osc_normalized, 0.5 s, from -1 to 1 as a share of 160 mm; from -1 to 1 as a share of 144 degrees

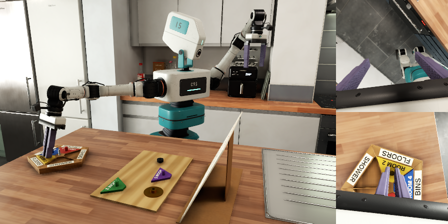R 150 -812 43, 6 -26 -96, -96 -27 1, 14. L 363 250 376, 0 0 -100, 0 -100 0, 128. Base. Camera 1263 -991 488, -78 57 -25, 59 81 0

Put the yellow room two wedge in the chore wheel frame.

[0.002, -0.011, -0.019, 0.022, 0.001, 0.000, 0.38, 0.000, 0.000, 0.000, 0.000, 0.000, 0.000, -1.00, 0.000, 0.000, 0.000]
